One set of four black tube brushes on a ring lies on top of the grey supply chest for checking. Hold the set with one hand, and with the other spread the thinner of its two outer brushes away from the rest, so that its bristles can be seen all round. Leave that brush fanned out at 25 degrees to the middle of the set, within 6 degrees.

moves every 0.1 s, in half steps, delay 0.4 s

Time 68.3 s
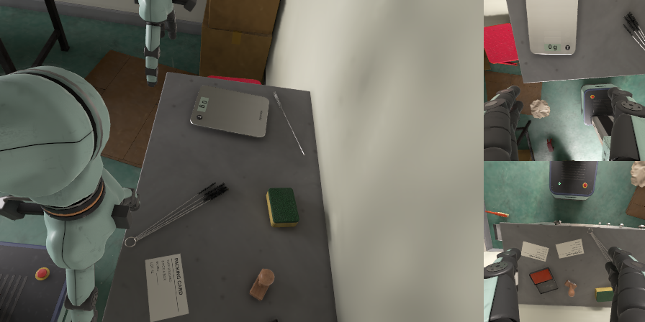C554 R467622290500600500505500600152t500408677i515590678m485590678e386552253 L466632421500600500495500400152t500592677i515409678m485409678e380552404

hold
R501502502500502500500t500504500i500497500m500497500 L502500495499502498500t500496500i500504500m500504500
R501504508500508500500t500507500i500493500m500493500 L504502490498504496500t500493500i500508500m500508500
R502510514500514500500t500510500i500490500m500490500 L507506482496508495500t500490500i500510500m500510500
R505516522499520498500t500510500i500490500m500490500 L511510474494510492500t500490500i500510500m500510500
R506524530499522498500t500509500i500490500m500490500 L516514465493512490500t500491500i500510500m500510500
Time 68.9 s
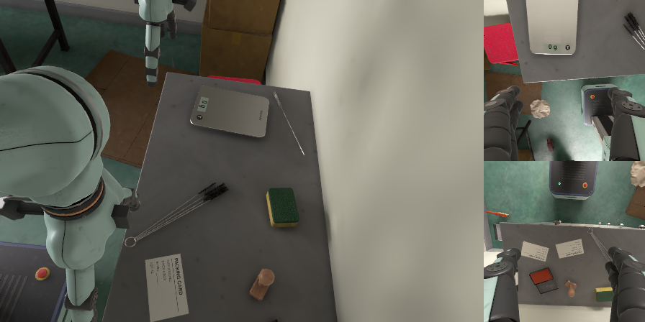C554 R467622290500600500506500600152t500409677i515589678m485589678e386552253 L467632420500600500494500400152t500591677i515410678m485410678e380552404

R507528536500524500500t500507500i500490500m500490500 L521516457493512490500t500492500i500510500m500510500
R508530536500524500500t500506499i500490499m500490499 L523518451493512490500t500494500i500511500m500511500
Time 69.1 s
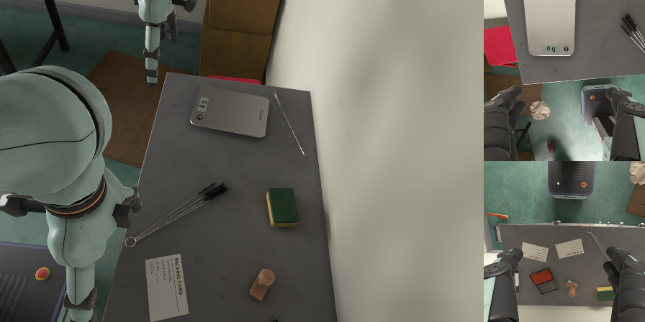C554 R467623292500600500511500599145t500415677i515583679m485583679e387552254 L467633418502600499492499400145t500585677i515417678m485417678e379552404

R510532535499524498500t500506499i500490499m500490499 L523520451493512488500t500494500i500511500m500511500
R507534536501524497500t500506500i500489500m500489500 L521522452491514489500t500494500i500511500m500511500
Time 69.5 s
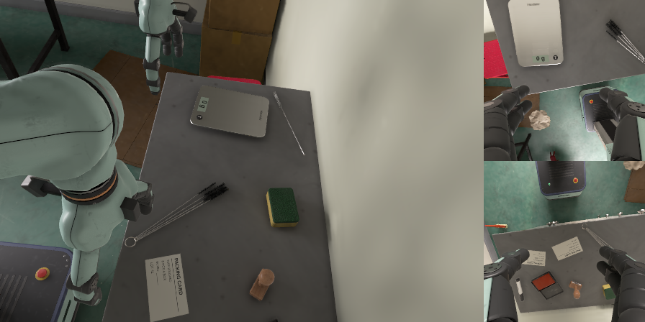C554 R469629298500600499528500596122t500426677i515570678m485570678e389554259 L472636410509599494483495402122t500574677i515430678m485430678e379552404

R507538532500524500500t500509500i500488500m500488500 L524524453493512490500t500492500i500511500m500511500
R507538532501524497500t500509500i500488500m500488500 L522526454493512490500t500491500i500512500m500512500
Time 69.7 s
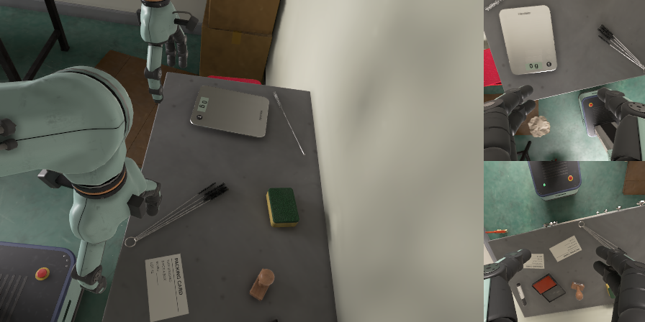C554 R469632302501600499536500593112t500429676i515564678m485564678e391556261 L474639405512599490478493403112t500571677i515437678m485437678e379552404

R506540530501524497500t500509500i500488500m500488500 L521528457493512488500t500491500i500512500m500512500
R505540528501524497500t500509500i500488500m500488500 L520528455493512488500t500491500i500512500m500512500
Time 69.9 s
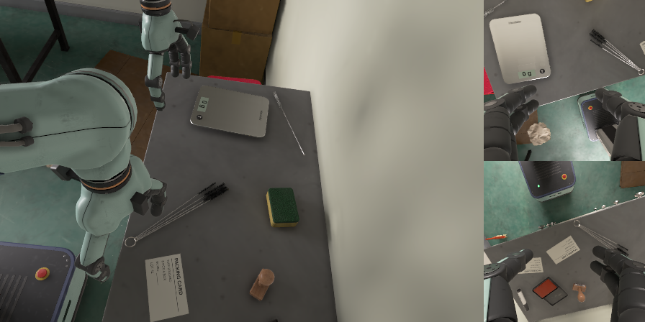C554 R470636306501600499544500590101t500434677i515557678m485557678e392557264 L477641400515598487473492404101t500566677i515443678m485443678e380552404

R505540528500524500500t500509500i500488500m500488500 L521530457493514488500t500491500i500512500m500512500
R506540526500524500500t500509500i500488500m500488500 L521532457492514490500t500491500i500512500m500512500
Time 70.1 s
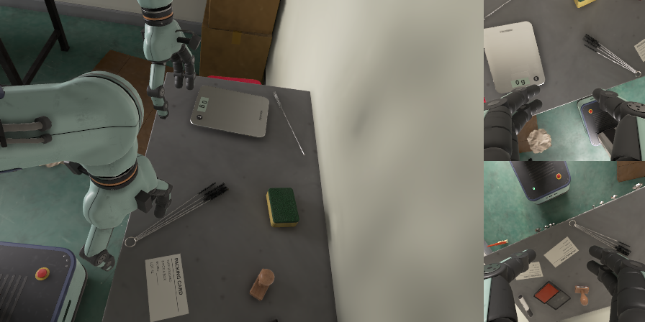C554 R471640309502600499552500585089t500439677i515550678m485550678e393559266 L479644395518597484468491406089t500561677i515450678m485450678e381553403

R506544526499524498500t500510500i500488500m500488500 L519534457492512490500t500490500i500512500m500512500
R506544524501522497500t500511500i500488500m500488500 L520534459493512488500t500489500i500512500m500512500
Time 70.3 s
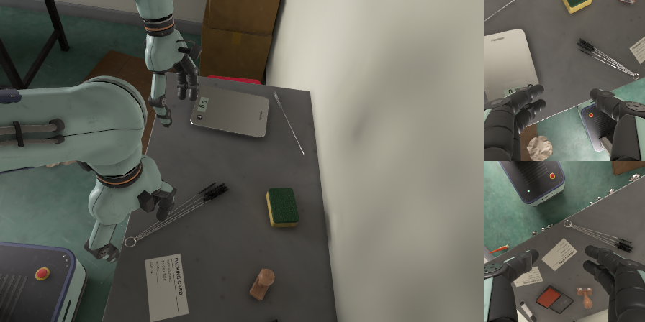C554 R472646313502600499561500579073t500446677i515542678m485542678e395560269 L482648389522596480463490408073t500554677i515459678m485459678e382553404

R503544523501522497500t500511500i500490500m500490500 L518534460493512488500t500489500i500512500m500512500
R504544520499524498500t500511500i500495500m500495500 L519538462493512490500t500489500i500512500m500512500
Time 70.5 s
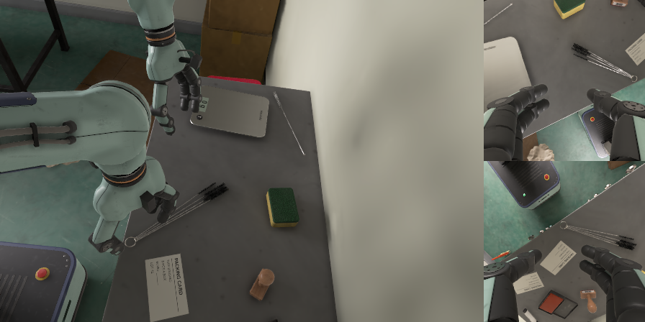C554 R472649315502600498566500575064t500450677i515536678m485536678e396562272 L484650385524594477459489410064t500550677i515464678m485464678e384555404

R504546520499524498500t500511500i500496500m500496500 L519540462493512490500t500489500i500506500m500506500
R504542520501524497500t500512500i500498500m500498500 L516540467493514488500t500488499i500505499m500505499
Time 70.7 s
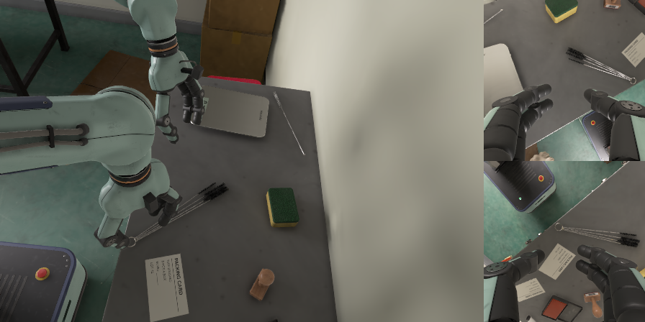C554 R473654318502600498572500569050t500456677i515529678m485529678e397564274 L486654381526593474454488412051t500544677i515471678m485471678e385556404

R503538516502524499500t500502499i500497499m500497499 L514534470491514489500t500488499
R503532512500524500500t500508497i500492498m500492498 L510532476492512490500t500488500i500502500m500502500
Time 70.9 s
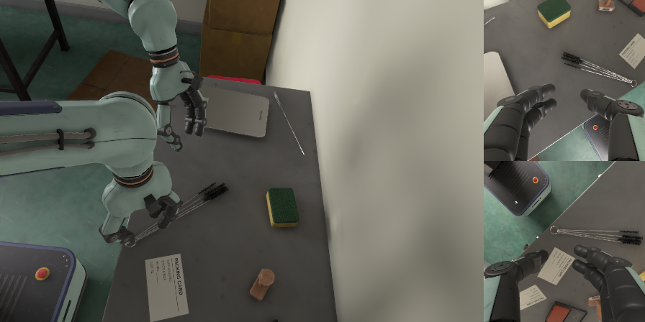C554 R473659320503600498578499562039t500463677i515524678m485524678e399566276 L488658376528591470450488414037t500537677i515478679m485478679e388558405

R504528509499524498500t500502500i500500501m500500501 L509526481493512490500t500497499i500504499m500504499
R501520508499520498500t500503501i500502501m500502501 L507520486493512490500t500492496i500509497m500509497
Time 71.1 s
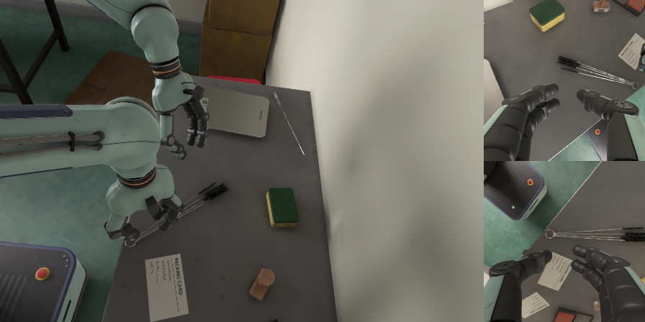C554 R474663322503600498583499555031t500470677i515523678m485523678e400568279 L490662373530589467445488417027t500530677i515481678m485481678e390560406

R498514505500516500500t500501502 L503512492494508492500t500498500i500500501m500500501
R501506502500510500500 L500508496496504495500t500496500i500501500m500501500
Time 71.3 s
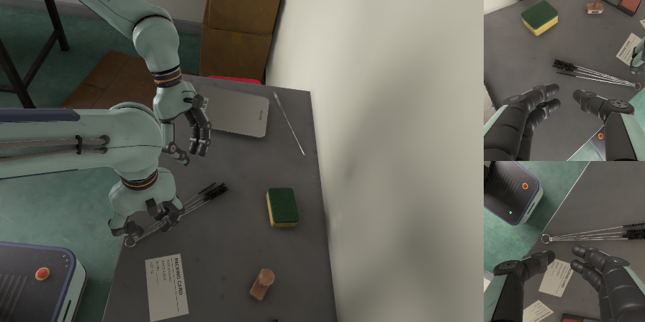C554 R474667323503600497588499547026t500472676i515521677m485521677e401569281 L491665370532587463441487420018t500523677i515482678m485482678e392563408

R502502499 L501504497499502498500t500492498i500504498m500504498
Rt500501500 L500500500t500501501i500497500m500497500
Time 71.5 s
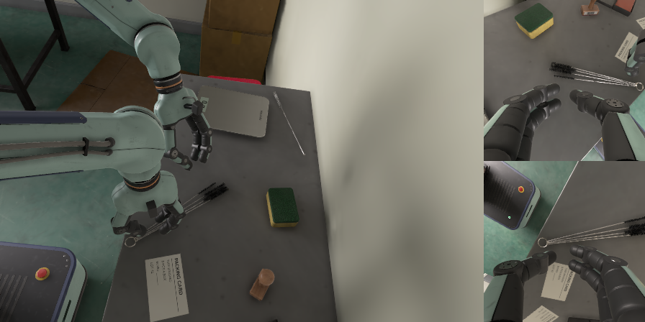C554 R474669324503600497591499540024t500474676i515521678m485521678e401570282 L492668368533585460437488423013t500521675i515486677m485486677e393565410

Lt500502501i500496501m500496501
hold
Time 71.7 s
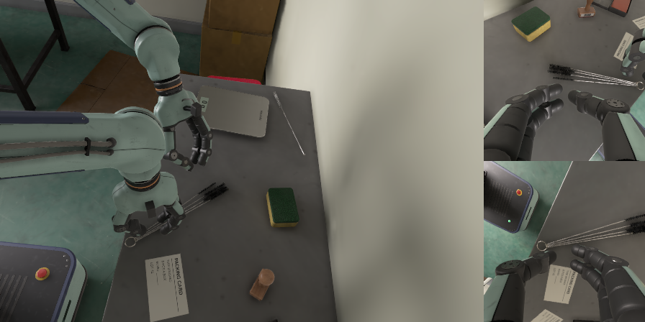C554 R474670325503600497593499536025t500475677i515522678m485522678e401571283 L492669368534584458436488424010t500518676i515486678m485486678e393566412

L501500497t500502501
R498506501 L507500491
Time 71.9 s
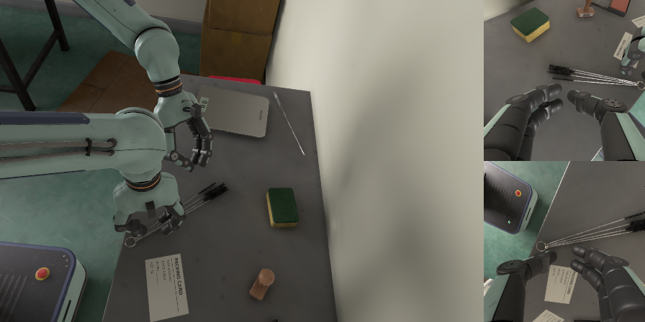C554 R475670325503600497593499536024t500476677i515523678m485523678e401571283 L492669368534584458435488425003t500514674i515488676m485488676e393566412

R497514503502500499500 L516502482
R496522506 L526506474
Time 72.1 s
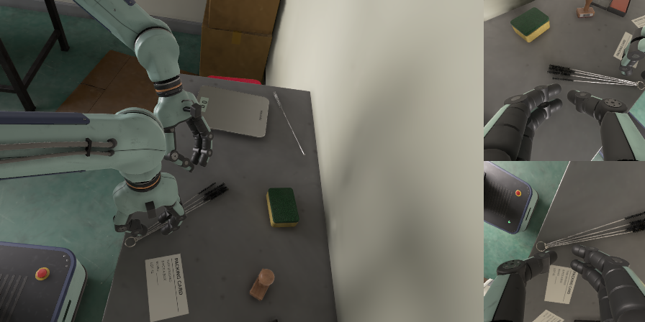C554 R474670325503600497593499536024t500476677i515523678m485523678e401571283 L492669368534584458435488425011t500518676i515484678m485484678e393566412

R498524505 L530508468
R497526503 L533510464
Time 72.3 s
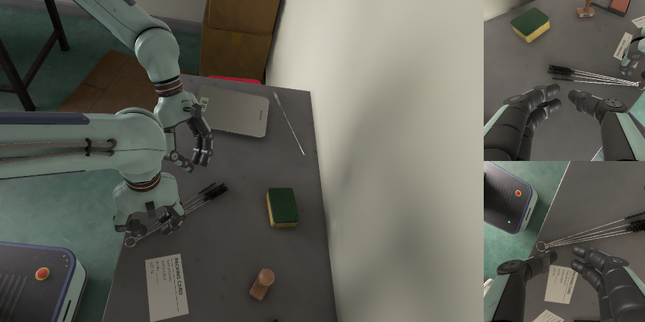C554 R474670325503600497593498536024t500476677i515523678m485523678e401571283 L493669367534584458435488425013t500518676i515483678m485483678e394566412

R499524503 L531512465
R498520501 L527516471
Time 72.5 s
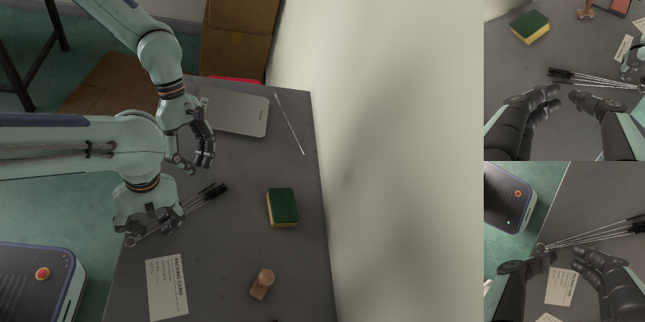C554 R474673325503600497593498536024t500476677i515523678m485523678e401571283 L495669365534584458435488425013t500519676i515483678m485483678e396567410

R500514500 L522516480
R500512500 L513514486
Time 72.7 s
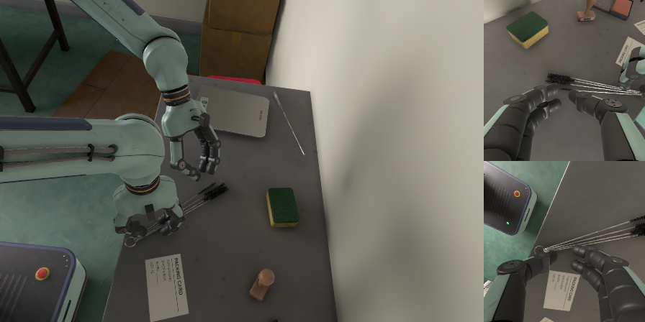C554 R474675326503600497593498536024t500476677i515523678m485523678e402572284 L499670361534584458435488425013t500519677i515483678m485483678e399569408

R500514500 L508510492
L503506497
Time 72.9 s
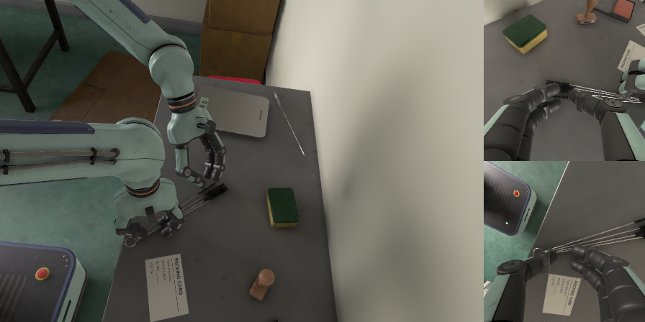C554 R474678326503600497593498536024t500476677i515523678m485523678e403573284 L502672358534584458435488425013t500519677i515483678m485483678e402571406

R500514500 L502502499
hold
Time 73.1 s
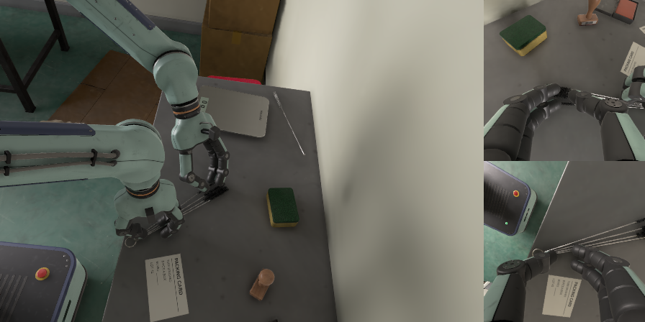C554 R474678326503600498593498536024t500476677i515523678m485523678e403573284 L503673356534584458435488425013t500519677i515483678m485483678e404573404

hold
hold
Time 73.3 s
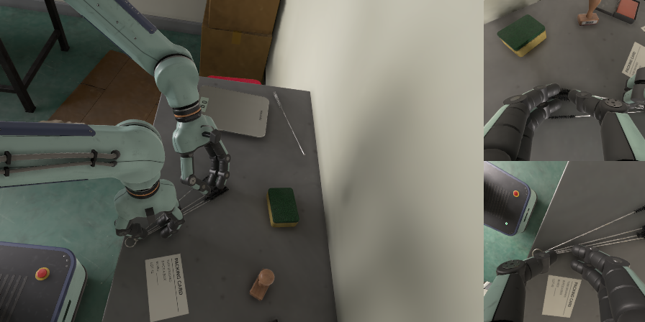C554 R474678326503600498593498536024t500476676i515523678m485523678e403573284 L504674356534584458435488425013t500519677i515483678m485483678e405573404

hold
hold
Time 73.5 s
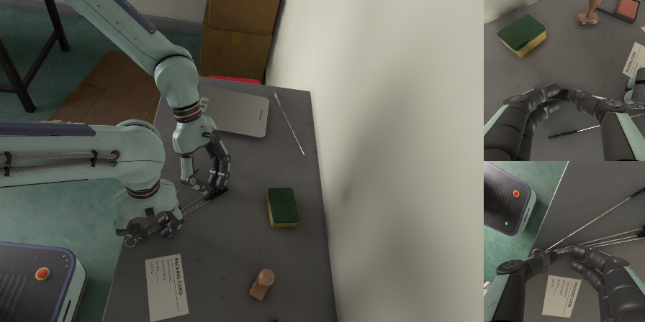C554 R474678326503600498593498536024t500476676i515523678m485523678e403573284 L504674356534584458435488425013t500519677i515483678m485483678e405573404

hold
hold
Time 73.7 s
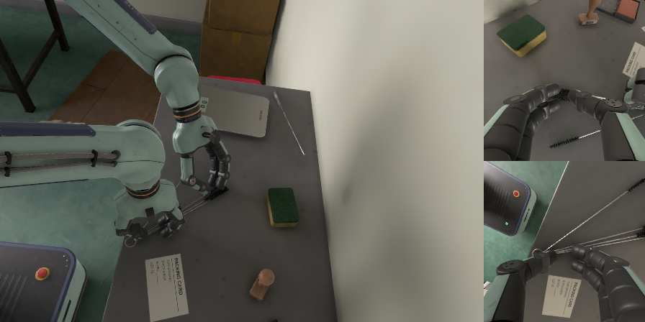C554 R474678326503600498593498536024t500476676i515523678m485523678e403573284 L504674356534584458435488425013t500519677i515483678m485483678e405573404

hold
R500512500499500498500 L495496509
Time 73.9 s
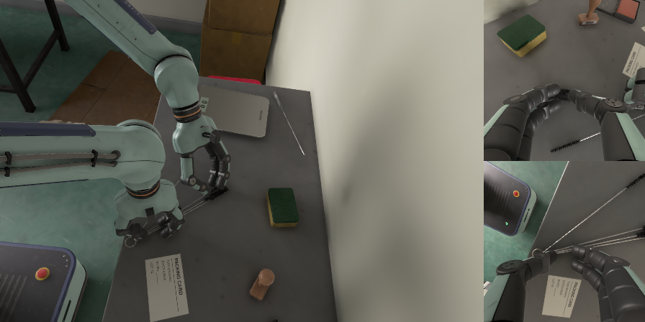C554 R474678326503600498593498536024t500476676i515523678m485523678e403573284 L504674356534584458435488425013t500519677i515483678m485483678e405573404

L487492516
R500510500 L471490530498500501500
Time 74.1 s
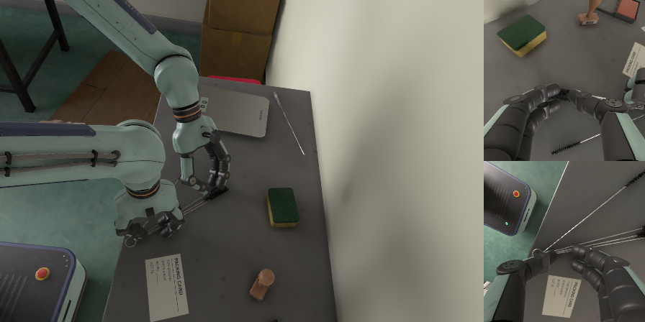C554 R474678326503600498593498536024t500476676i515523678m485523678e403573284 L504674356534584458435488425013t500519677i515483678m485483678e405573404

L457494538
L445496545e452478542
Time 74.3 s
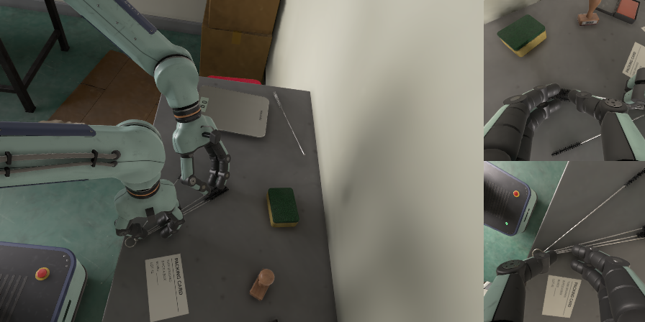C554 R474678326503600498593498536024t500476676i515523678m485523678e403573284 L503674356534584458435488425013t500519677i515483678m485483678e404573405

L438500543
L442504537
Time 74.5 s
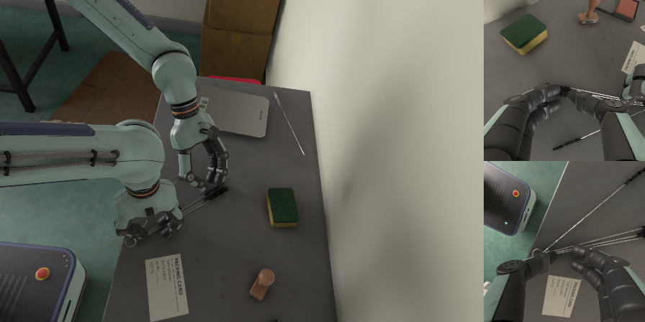C554 R474678326503600498593498536024t500476676i515523678m485523678e403573284 L501673359534584458435488425013t500519677i515483678m485483678e402571407

L453510526
L469514515
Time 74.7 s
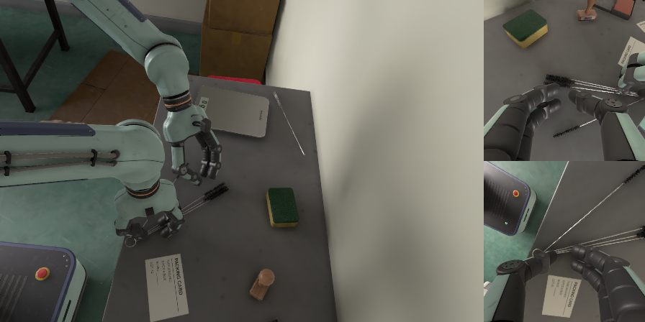C554 R474678326503600498593498536024t500476676i515523678m485523678e403573284 L495672363534584457436488424013t500519677i515483678m485483678e397569411

R500508500 L483516507
Rt500499501 L494514502
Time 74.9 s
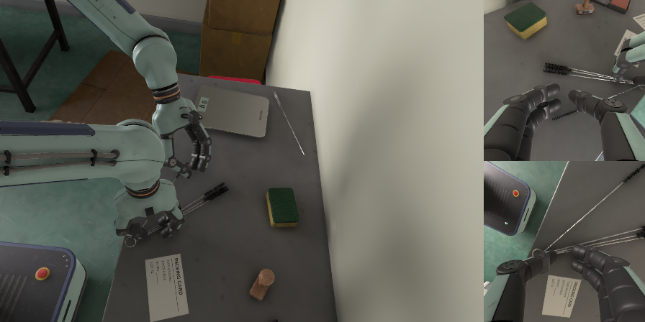C554 R474678326504600497593498536024t500476676i515523678m485523678e403573284 L488673368534584457436488424013t500519677i515483678m485483678e392566414

L500512500
L506508500
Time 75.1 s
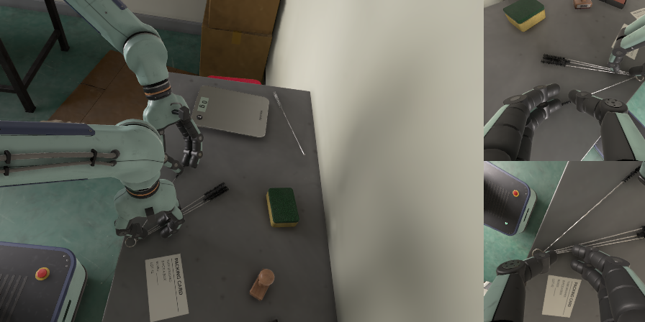C554 R474678326504600498593498536024t500476676i515523678m485523678e403573284 L485674370534584457436488424013t500519677i515483678m485483678e390566416

L514504496
L520500491
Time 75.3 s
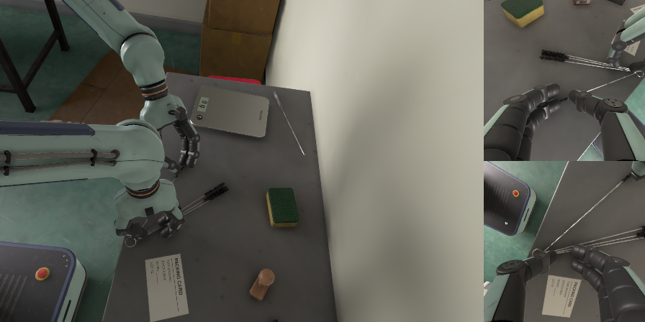C554 R474678326503600497593498536024t500476676i515523678m485523678e403573284 L484675370534584457435488425013t500519677i515483678m485483678e390566416

L527500487
L530500483
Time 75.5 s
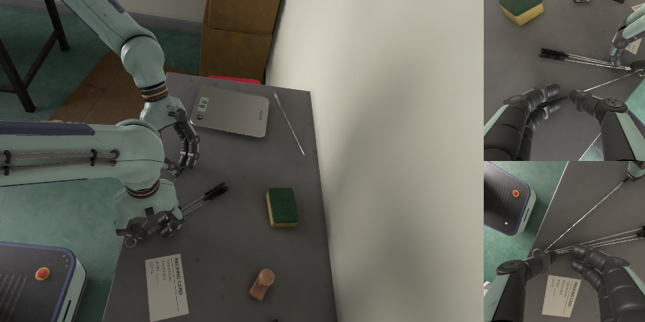C554 R474678326504600497593498536024t500476677i515523678m485523678e403573284 L484676370534584457435488425013t500519677i515483678m485483678e390567416

L530500483
L528500484
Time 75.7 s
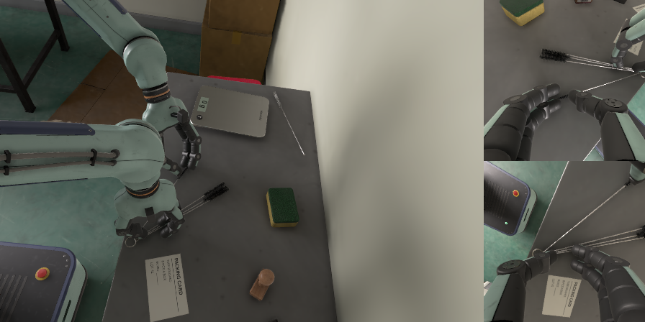C554 R474678326503600497593498536024t500476677i515523678m485523678e403573284 L486676369534584457436487425013t500519677i515483678m485483678e392567416

L528500484
L526500480
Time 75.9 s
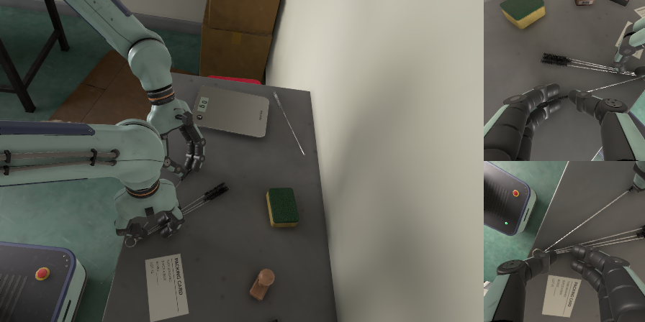C554 R474678326503600497593498536024t500476677i515523678m485523678e403573284 L489676367534584457435487425013t500519677i515483678m485483678e394569414

L526500480
L525500481
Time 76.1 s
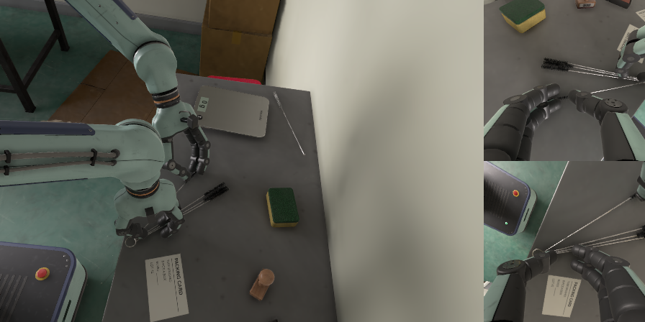C554 R474678326503600497593498536024t500476677i515523678m485523678e403573284 L492676366534584457435487425013t500519677i515483678m485483678e396570413

Ri500499501 L523500484
L516502487
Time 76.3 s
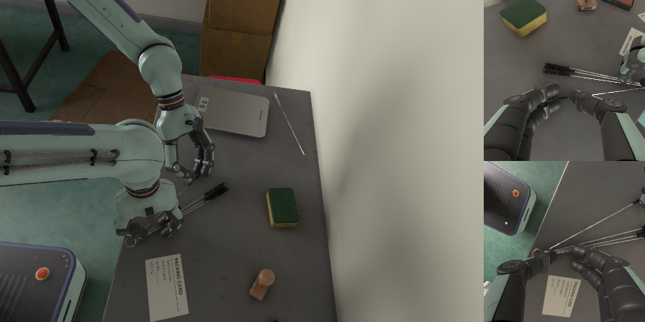C554 R474678326504600497593498536024t500476677i515523678m485523678e403573284 L495676364533584457435487425013t500519677i515483678m485483678e399571411

L511500491
Rt500499500 L505498496
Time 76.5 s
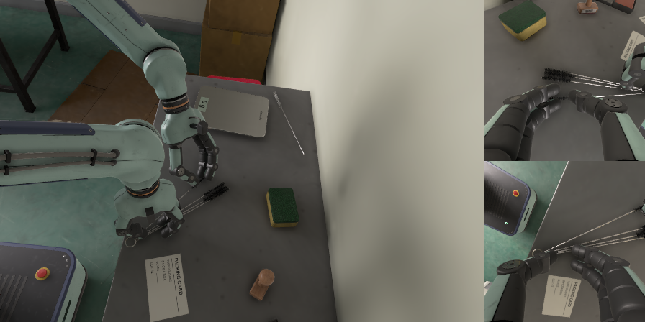C554 R474678326503600497593498536024t500476677i515523678m485523678e403573284 L498676362534584457435487425013t500519677i515483678m485483678e401572410

L500494500
Ri500501500 L500490500
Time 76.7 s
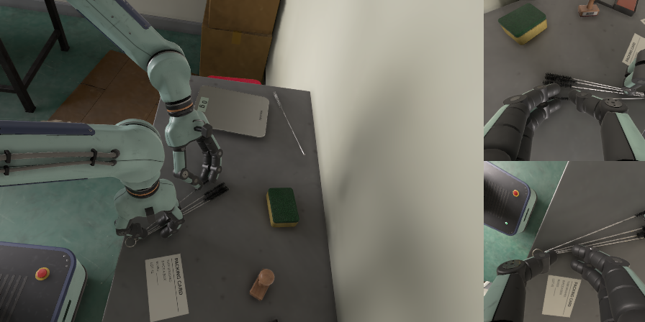C554 R474678326504600497593498536024t500476677i515522678m485523678e403573284 L499676360534584457435487425013t500519677i515483678m485483678e402573408

L504486498
L508490492
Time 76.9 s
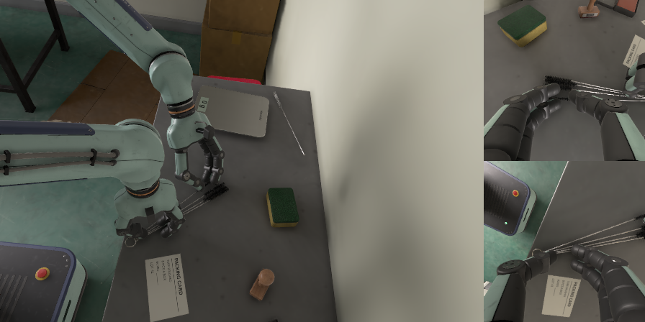C554 R474677326504600498593497536024t500476677i515522679m485523678e402573284 L500676360534584457435487425013t500519677i515483678m485483678e403573408

Ri500501500 L512494488
L514500487
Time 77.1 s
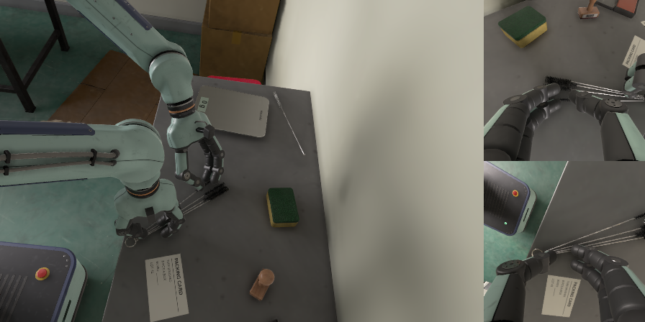C554 R474678326504600498593497536024t500475677i515522678m485523678e402573284 L500675360534584457435487425013t500519677i515483678m485483678e402572408

Rt500500501i500501500 L511502489
L507504495
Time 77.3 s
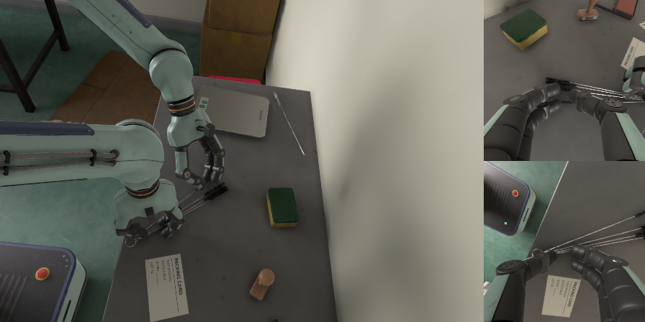C554 R474678326504600498593497536024t500476676i515522678m485523678e402573284 L501674359534584457435488425013t500519677i515483678m485483678e402572407

hold
hold
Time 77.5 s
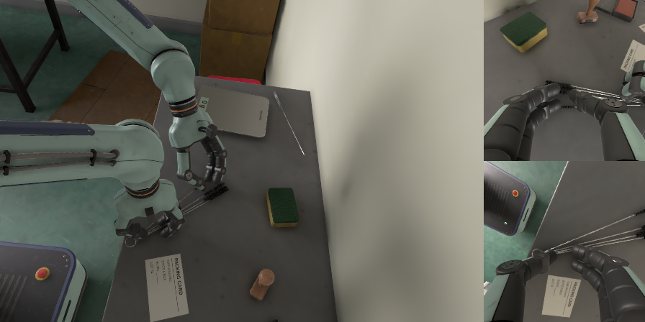C554 R474678326504600498593497536024t500476676i515522678m485523678e403573284 L502673358534584457435487425013t500519677i515483678m485483678e403572406

L500500500
Rt500499500
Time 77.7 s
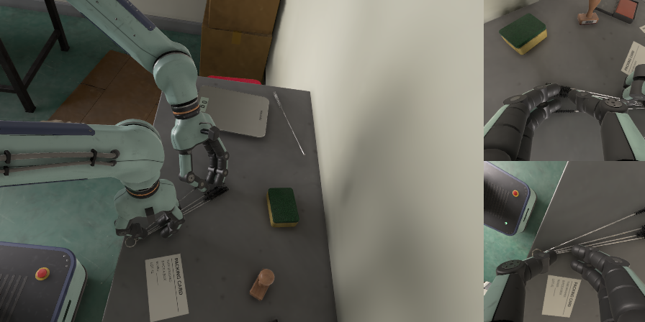C554 R474678326504600497593498536024t500476677i515523678m485523678e403573284 L503674357534584457435487425013t500519677i515483678m485483678e404573406

L500502500
L499506498502500499500
L499510498
L499512498
